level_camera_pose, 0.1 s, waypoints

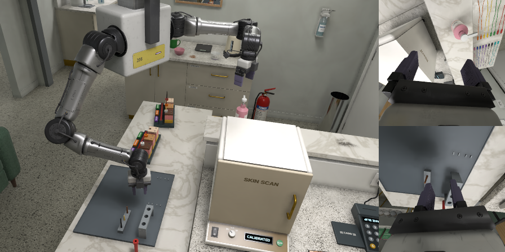R -153 992 943, 0 100 0, 98 0 20, 36. L 291 575 1260, 0 100 0, 62 0 79, 94. Base. Camera 1134, 4 56 83, 100 -7 0
R462748486500600500598500520036 L573644565500600500562500579094 B500500500

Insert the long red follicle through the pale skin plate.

R463748467500600500597500525036
